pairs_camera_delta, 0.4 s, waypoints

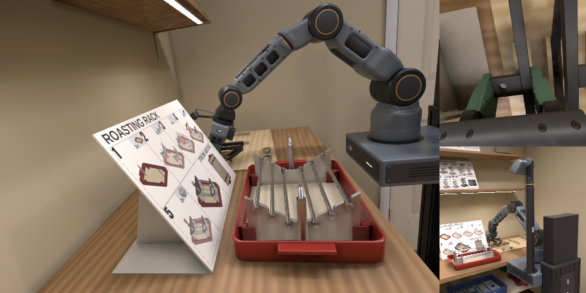R -18 15 883, -27 91 32, 13 -29 95, 46. Base. Camera 332, -14 -95 -28

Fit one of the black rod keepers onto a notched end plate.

position x=-1 y=-7 z=-2 grip=-10 | base forward=+0 left=+0 turn_left=+0.0
